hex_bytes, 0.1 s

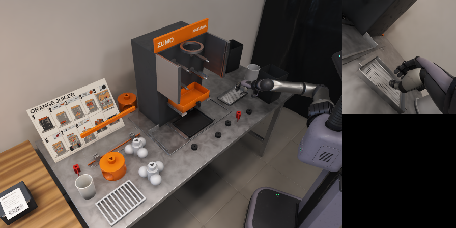R 431 969 1268, -25 93 27, -63 -37 69, 18, tips 13 24 104, 18 54 105, 3 55 105, -11 55 102. Base. Camera 1775, 0 68 74, 100 0 0

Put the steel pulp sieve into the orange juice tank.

800800800800800800C5C800800800800800800800800800800800800800800800
